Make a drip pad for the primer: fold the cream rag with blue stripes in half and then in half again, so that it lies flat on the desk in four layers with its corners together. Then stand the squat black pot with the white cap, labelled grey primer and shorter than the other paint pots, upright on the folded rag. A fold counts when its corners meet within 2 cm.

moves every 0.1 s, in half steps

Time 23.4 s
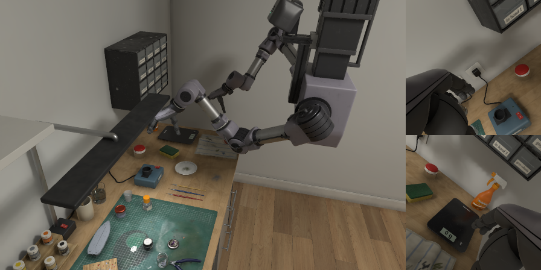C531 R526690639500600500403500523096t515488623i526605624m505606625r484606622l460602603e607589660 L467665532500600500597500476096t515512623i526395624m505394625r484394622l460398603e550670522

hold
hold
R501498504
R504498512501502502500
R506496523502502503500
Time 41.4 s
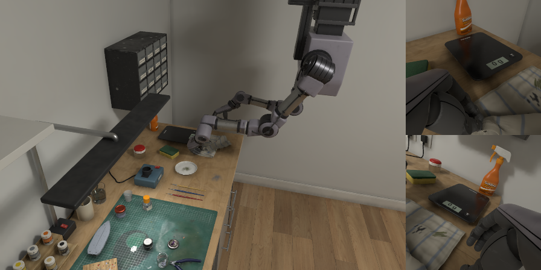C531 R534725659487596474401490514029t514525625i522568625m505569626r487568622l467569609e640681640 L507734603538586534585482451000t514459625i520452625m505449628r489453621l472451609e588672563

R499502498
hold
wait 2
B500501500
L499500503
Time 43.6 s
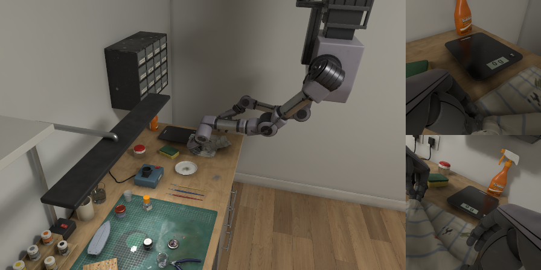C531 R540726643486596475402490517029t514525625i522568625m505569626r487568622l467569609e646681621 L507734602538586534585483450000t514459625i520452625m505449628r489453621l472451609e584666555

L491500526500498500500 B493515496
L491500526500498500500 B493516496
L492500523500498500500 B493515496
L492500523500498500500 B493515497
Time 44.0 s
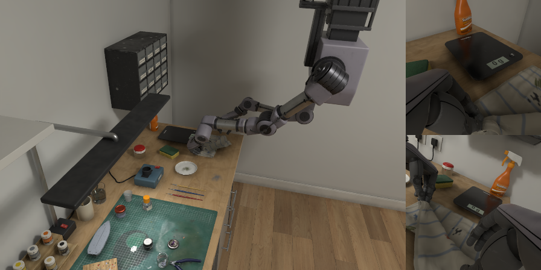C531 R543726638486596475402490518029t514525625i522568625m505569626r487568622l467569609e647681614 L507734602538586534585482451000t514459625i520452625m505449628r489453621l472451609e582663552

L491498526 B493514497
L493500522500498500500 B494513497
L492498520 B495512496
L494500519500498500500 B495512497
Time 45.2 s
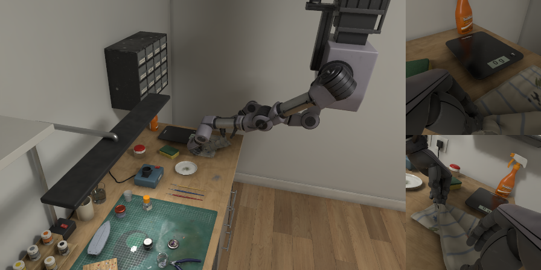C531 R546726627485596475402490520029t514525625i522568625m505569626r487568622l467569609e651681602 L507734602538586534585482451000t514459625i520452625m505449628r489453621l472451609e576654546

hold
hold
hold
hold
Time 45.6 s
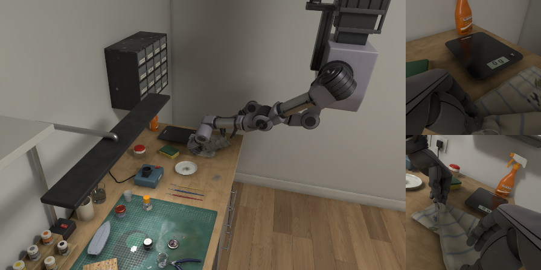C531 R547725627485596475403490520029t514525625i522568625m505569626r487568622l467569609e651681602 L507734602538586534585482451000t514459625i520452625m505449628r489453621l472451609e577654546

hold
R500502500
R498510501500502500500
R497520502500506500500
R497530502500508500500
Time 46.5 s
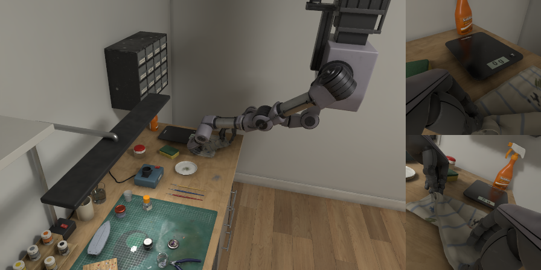C531 R546735628484596476404490526029t514525625i522568625m505569626r487568622l467569609e650681602 L507734602538586534585482451000t514459625i520452625m505449628r489453621l472451609e577654546

R497522499500502500500
R499514498
hold
R502508496t500502500
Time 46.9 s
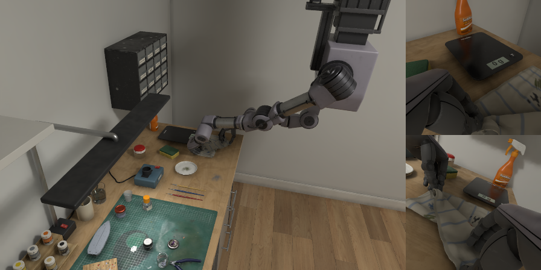C531 R545737628484596476404491527030t516524625i522568625m505569626r487568622l467569609e650681602 L507734603538586534585482451000t514459625i520452625m505449628r489453621l472451609e577653546

R503506498t499503500
hold
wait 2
R499506498t499505500i500497500m500496500r500497500l501497500
R496506498501500504500t499506500i500495500m500494500r500495500l501495500
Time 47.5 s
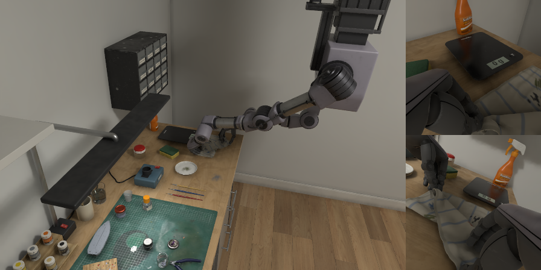C531 R545737628484596476404491527027t516525625i522566625m505567626r487567622l468568609e650681602 L507734602538586534585482451000t514459625i520452625m505449628r489453621l472451609e577654546

R494506499
R494506499501502504500t499507500i500495500m500494500r500495500l501495500
R493506500501502504500t500507499i500495500m500494500r500495500l501495500
R494506499501500504500t499507499i500495500m500494500r500495500l501495500
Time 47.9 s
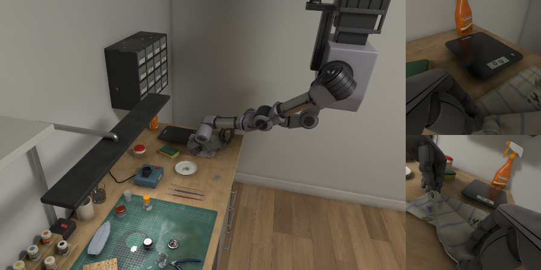C531 R544737628481595477405488528013t516532625i522560625m505559626r488561622l469561609e649681602 L507734602538586534585482451000t514459625i520452625m505449628r489453621l472451609e577654546

R496506501501500504500t499507500i499495500m500494500r500495500l501495500
R496506501501500504500i499495500m500494500r500496500l501495500
R496506501501502504500t500504500i499494500m500495500r500496500l501495500
R497506499t500506500i499494500m500494500r500496500l501495500
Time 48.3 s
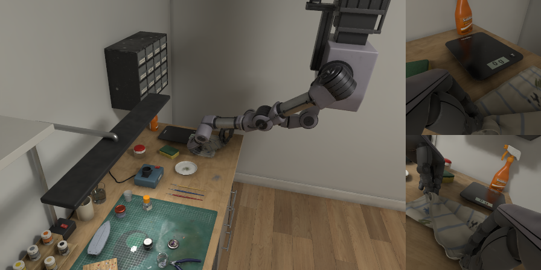C531 R542737629477595478405484528000t515538625i521554626m505552625r489555621l470555609e649681603 L507734602538586534585482451000t514459625i520452625m505449628r489453621l472451609e577654546

R499506498501500502500t500506500i499494500m500495500r500496500l501495500
Rt500507500i499494499m500495500r500496500l501494500
Ri500496499m500499500r500496500
R503504498t501517494i499491497m500495498r500495500
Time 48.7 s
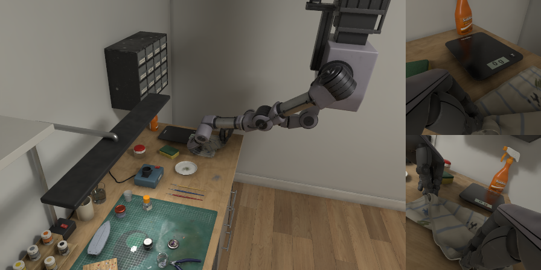C531 R542737629477595478406483528000t515539626i521550625m505550626r489550621l472549610e649681602 L507734602538586534585482451000t514459625i520452625m505449628r489453621l472451609e577654546

R498490501495498496500t503529488i499485494m500492496
R490470507493494493500t505536481i499482491m500488494
R480448516492492491500t504532485i499484493m500489495
R470440523489490488500t503524490i499488495m500491496
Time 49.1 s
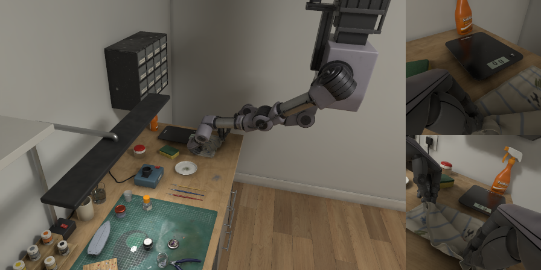C531 R539729631483595473404489525000t514542625i521548625m505550626r489547621l472548609e646681606 L507734602538586534585482451000t514459625i520452625m505449628r489453621l472451609e577654546

R462450529487488482500t502518493i499491496m500493497
R453464537488486479500t503520492
R442484540490486478500t502519493
R435500543490486475500t503521492i499491496
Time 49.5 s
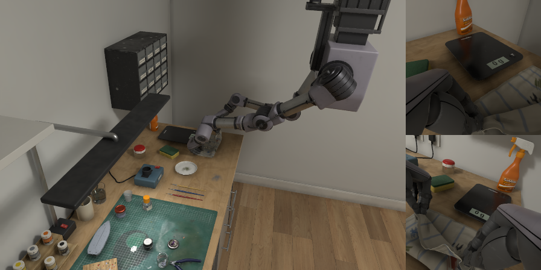C531 R529724638500593464401506515000t514541625i520547625m505550626r489547621l472548609e631678619 L507734602538586534585482451000t514459625i520452625m505449628r489453621l472451609e577654546

R431516538494488477500t503524491i499490496m500492496
R436528534496490481500t504527489i499488495m500491496
R451536524497490485500t504530487i499486494m500490495
R463538521498492487500t505533484i499484492m500489494
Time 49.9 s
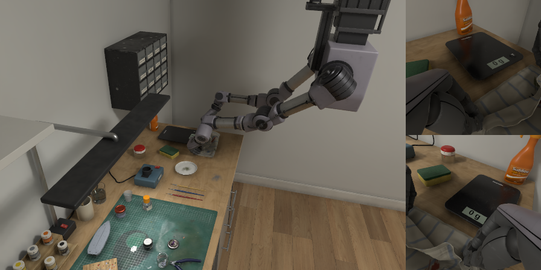C531 R518729645516591461402520507000t514541625i520547625m505550627r489547621l472548609e608665630 L507734602538586534585482451000t514459625i520452625m505449628r489453621l472451609e577654546

R474536515502494492500t505535483i499483492
R482534510501494494500
R493522505m500488494
hold
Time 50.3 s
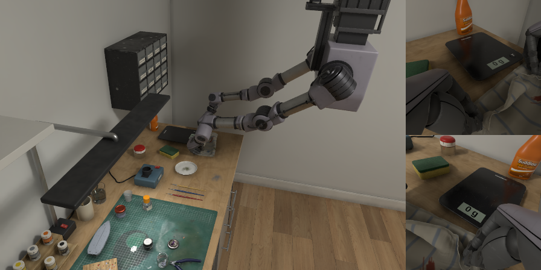C531 R515734647520590461403523504000t514541625i520547625m505550627r489547621l472548609e595652634 L507734603538586534585482451000t514459625i520452625m505449628r489453621l472451609e577654546

R503504498502500499500t505532485i499485493m500489494
Rt504524490i499489495m500492495
Rt503519493i499492496m500493496
hold
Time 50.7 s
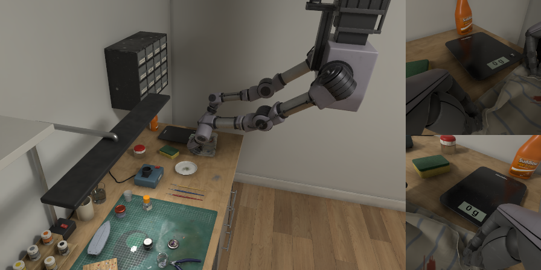C531 R515735647521590462403524504000t514541625i521549625m505550627r489547621l472548609e595652634 L507734602538586534585482451000t514459625i520452625m505449628r489453621l472451609e577654546

Ri499491496
hold
R501500502
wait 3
R500498500t502518493 L500498500
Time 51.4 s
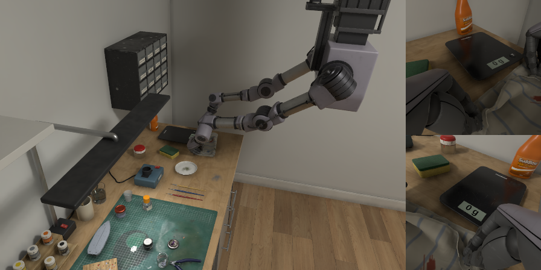C531 R515735647521590462403524504000t514541625i521549625m505550627r489547621l472548609e595653634 L507734602538586534585482451000t514459625i520452625m505449628r489453621l472451609e577654546

R500496500t502510496i500497499m500499498r500505501l499505500 L500496500t502492497i500500499m500502497r500495501l499495501
R500496500t501495499i501509501m500509499r499510501l497516502 L500496500t501506499i501491501m500492498r499490501l498490501
R500496500t501488499i501516501m500516499r498522502l496521501 L500496500t501515500i502483501m500485498r498481500l496482501
R500496500t500484500i502516500r499516500l497513500 L500494500t501516500i502481500l497486500
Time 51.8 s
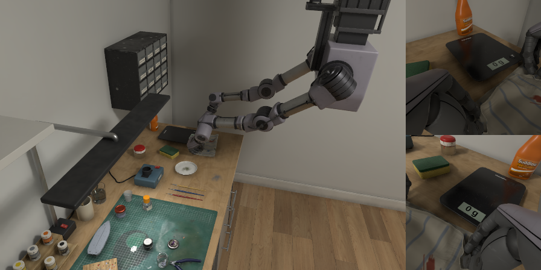C531 R515734647521590462403524504011t515535624i522560626m505561625r488562623l468565611e596653634 L507733602538586534585482451011t515467624i521442627m505439625r488439622l469438610e577654546

R500496500t500486500i501512500m500511500l499506499 Lm500489500l498492499
R500496500t500493500r500504499l499503499 L501496502t500505500r500495500l499495499
R500494500m500502500 L500494500t500501500
R498490501499502503500 L500490500501500502500
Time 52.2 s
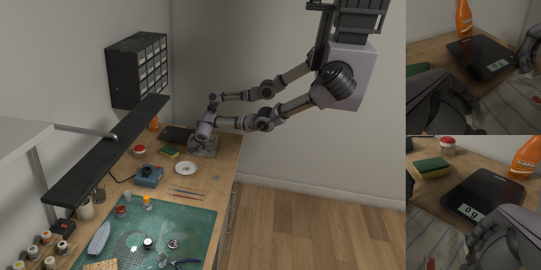C531 R515733647520590462403524504028t515525624i522568626m505568625r487569622l467569610e597654634 L507732602538586535585482451028t515475624i522432625m505431626r487432622l467431609e578655546

R497486499501502504500 L500486500502498503500
R496480501502502506500 L500480500502496506500
R497474499500502507500 L502474499502496506500
R503478501500504507500 L506478498503496508500
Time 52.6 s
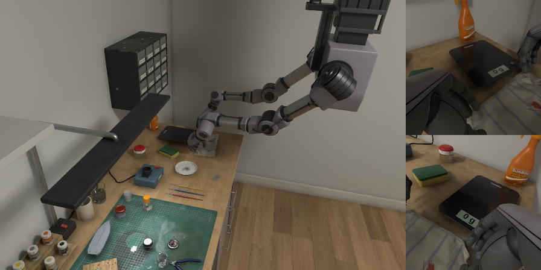C531 R514728647515591462402519506028t515525624i522568626m505568625r487569622l467570610e601659633 L507727602533587537587487453028t515475624i522432625m505431626r487431622l467431609e584659546

R507484500500504507500 L511484498503496508500
R509492499501502504500
hold
R496496501
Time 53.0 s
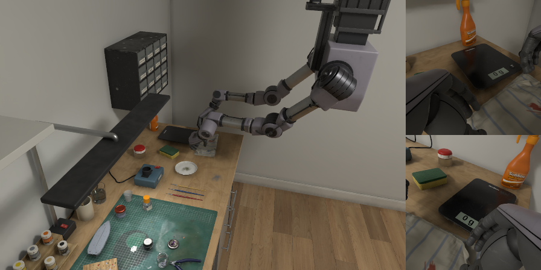C531 R515727647513592462402517507028t515525624i522568626m505568625r487569622l467570610e605662632 L508726602530587538588489454028t515475624i522432625m505431626r487431622l467431609e588662546

L500498500
hold
hold
hold
R507502495502506499500 L497500482500502500500
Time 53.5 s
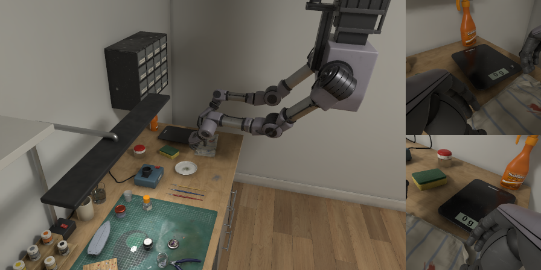C531 R515726647512592462402516508028t515525624i522568626m505568625r487569622l467570610e605662632 L508726602530587538588490454028t515475624i522432625m505431626r487431622l467431609e588662546

R515502490503514501500 L493498461
R525502483506522501500 L485494433499504503500
R527500483506526501500 L482490415499506503500t500501500i500498500m500499500r500498500l500499500
R526500482506526501500 L483488402497504502500t500505500i500495500m500495500r500495500l499495500
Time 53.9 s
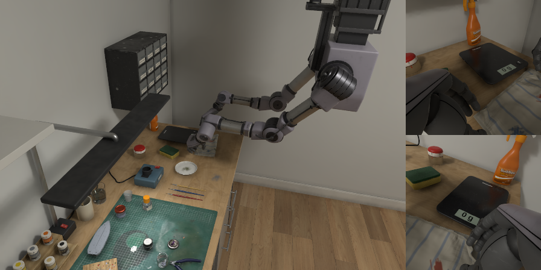C531 R519727644507593464404515522028t515525624i522568626m505568625r487569622l467570610e613669625 L505724590530588537587491451029t515475624i522431625m505431626r487431622l467431609e588666539

R526500482506528501500 L490488398493498505500t500508500i501492500m500492500r499492500l498492500
R531502481506528501500 L503486396487490509500t500511500i501490500m500490500r499490500l498492500
R529504482507526500500 L514488398482484510500t500510500i501491500m500491500r499491500l498491500
R520510486507524500500 L519488401480482509500
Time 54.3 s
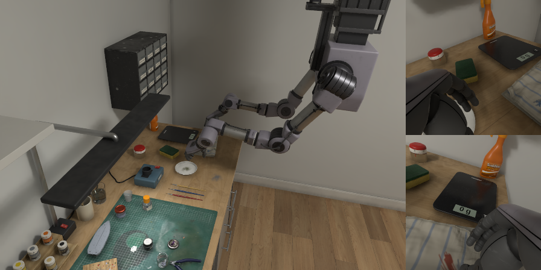C531 R525727641499594467410514541028t515525624i522568626m505568625r487569622l467570610e622675616 L505722568523592531590492457050t515486624i523421625m505421626r486421622l465421609e595673528

R509518489507522500500 L519486397478480510500
R503526491508520497500 L520486399478480510500
R499530491508518497500 L521488400478480510500
R493528497508516497500 L518488400478480510500
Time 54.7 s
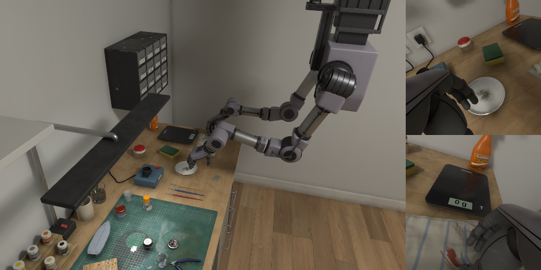C531 R526732639496596473417512555028t515525624i522568626m505568625r487569622l467570610e624675610 L508719546512597519596494472055t515489624i524418625m505418626r486418622l464417609e605678520

R491524504506514498500 L519488401478480510500
R484514516 L519488404478480510500
R480506524 L516488414480482509500
R476502529 L511492434485486506500
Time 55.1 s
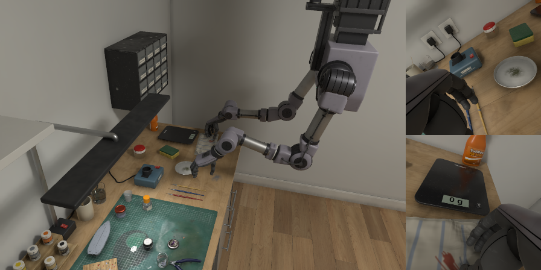C531 R523735642495597475421511560028t515525624i522568626m505568625r487569622l467570610e620674611 L512717525502600505599498487055t515489624i524418625m505418626r486418622l464417609e614681511

R477502526 L509494453489492505500
R477502526 L506498477
R479502526 L503500493498498501500
R478502525
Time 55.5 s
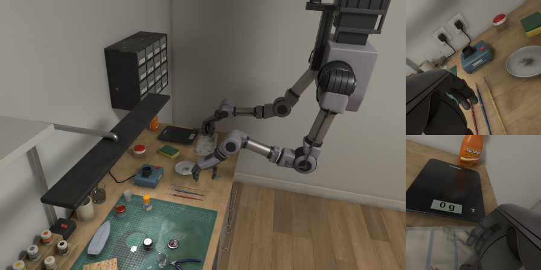C531 R518736647495597475421511560028t515525624i522568626m505568625r487569622l467570610e615671616 L513716519500600500600500491055t515489624i524418625m505418626r486418622l464417609e616682507

R483504521
R490504514
R496500505
R501482497501492502500r500501500
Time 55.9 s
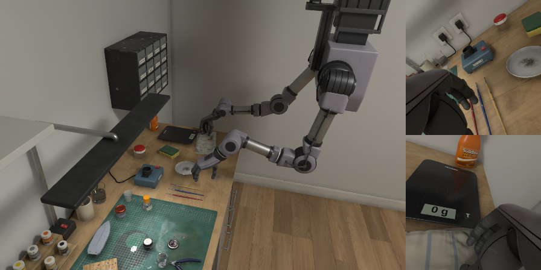C531 R515736650495597476421511560028t515525624i522568626m505568625r487568622l467570610e611669619 L513716519500600500600500491055t515489624i524418625m505418626r486418622l464417609e616682507

R505464497504484502500t500499500i500501499m500501500r500502500
R511452502505474504500t500496500i500505500m500505500r500505500l499504500
R517452507505468504500t500494500i501506500m500506500r499506500l499505500
R528470520505464504500
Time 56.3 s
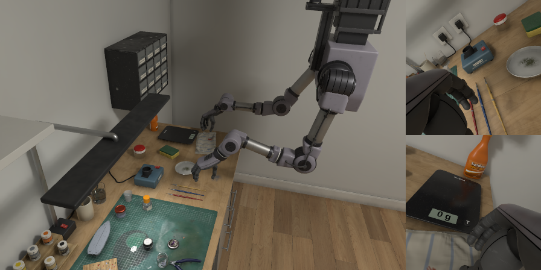C531 R518727651497598478412507546035t515522624i523572626m505572625r487573622l467573610e616672619 L513716519500600500600500491055t515489624i524418625m505418626r486418622l464417609e616682507

R538490530505464504500
R545502537503464505500
R545502537503464505500
R544502535503464505500
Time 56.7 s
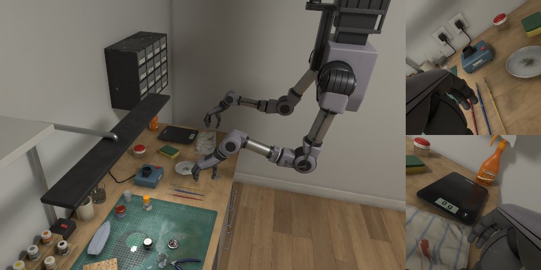C531 R526726658499598481402503522040t515519624i523574626m505574625r487575622l466575610e624675628 L513716519500600500600500491055t515489624i524418625m505418626r486418622l464417609e616682507

R544502535503464505500
R544502535502464503500
R544502535504464502500
R544502535505464504500
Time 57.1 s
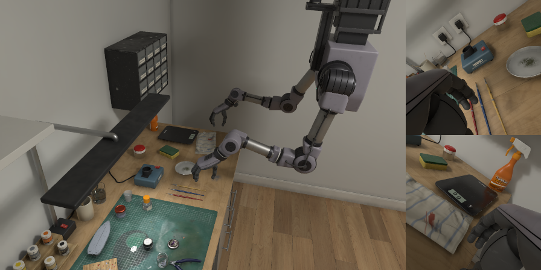C531 R536727665500599484400500495040t515519624i523574626m505574625r487575622l466575610e631675639 L513716519500600500600500491055t515489624i524418625m505418626r486418622l464417609e616682507

R544502535503464505500
R544502535503466505500
R542502536503466505500
R544502535503464505500
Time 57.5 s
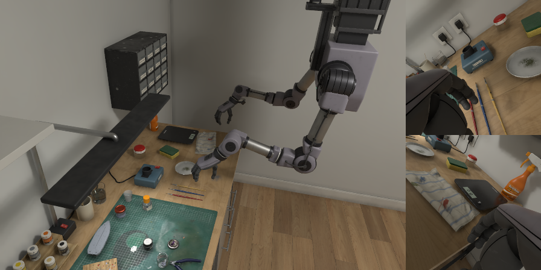C531 R545727672500599488405497470040t515519624i523574626m505574625r487575622l466575610e638673649 L513716519500600500600500491055t515489624i524418625m505418626r486418622l464417609e616682507

R547502536502464503500
R545502537504464502500
R545504537505464504500
R545502537503464505500
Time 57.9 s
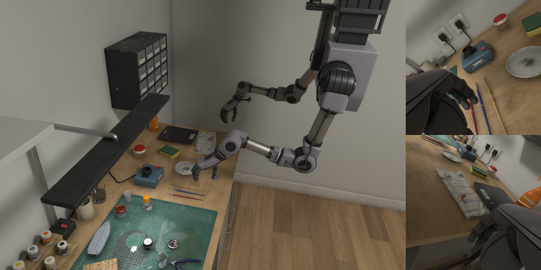C531 R554728680500600491416495446040t515519624i523574626m505574625r487575622l466575610e642669658 L513716519500600500600500491055t515489624i524418625m505418626r486418622l464417609e616682507

R547502536503464505500
R544502535503464505500
R543502534504464502500
R544502535504464502500
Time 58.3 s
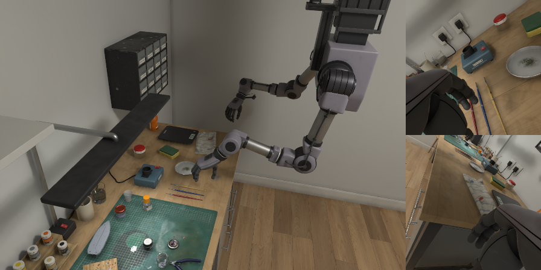C531 R564728687499600494434495425040t515519624i523574626m505574625r487575622l466575610e643665665 L513716519500600500600500491055t515489624i524418625m505418626r486418622l464417609e616682507

R544502535505464504500
R547502536503464505500
R543502534503466505500
R534502528504472502500
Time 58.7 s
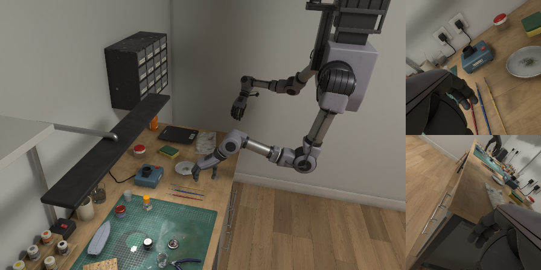C531 R574728695496600496455495411040t515519624i523574626m505574625r487575622l466575610e643661670 L513716519500600500600500491055t515489624i524418625m505418626r486418622l464417609e616682507

R525502519503480501500
R515502511
R506500505500496500500
hold
